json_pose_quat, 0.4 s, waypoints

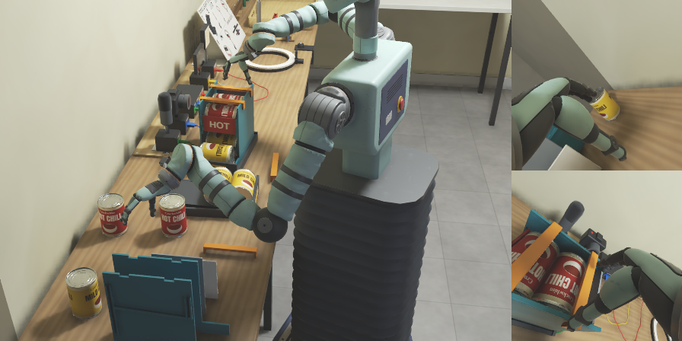R 528 -206 272, 0 0 -100, 100 0 0, 81, tips 13 -10 103, 18 89 104, 3 90 105. L 433 501 174, 25 27 -93, -24 -91 -32, 81, tips 13 10 103, 18 -89 104, 3 -90 106. Base. Camera -499 1560 1177, 40 -75 -53, -88 -47 -1
{"right": {"position": [0.528, -0.206, 0.272], "rotation": [0.001, -0.707, -0.707, 0.000], "gripper": 0.081, "thumb": [0.013, -0.010, 0.103], "index": [0.018, 0.089, 0.104], "middle": [0.003, 0.090, 0.105]}, "left": {"position": [0.433, 0.501, 0.174], "rotation": [0.152, -0.973, 0.141, -0.104], "gripper": 0.081, "thumb": [0.013, 0.010, 0.103], "index": [0.018, -0.089, 0.104], "middle": [0.003, -0.090, 0.106]}, "base": [0.000, 0.000, 0.000]}

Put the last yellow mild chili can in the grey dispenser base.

{"right": {"position": [0.528, -0.205, 0.272], "rotation": [0.001, -0.707, -0.707, 0.001]}, "left": {"position": [0.436, 0.587, 0.167], "rotation": [0.160, -0.953, -0.047, -0.252], "thumb": [0.013, 0.010, 0.104], "index": [0.017, -0.089, 0.105], "middle": [0.003, -0.089, 0.106]}}
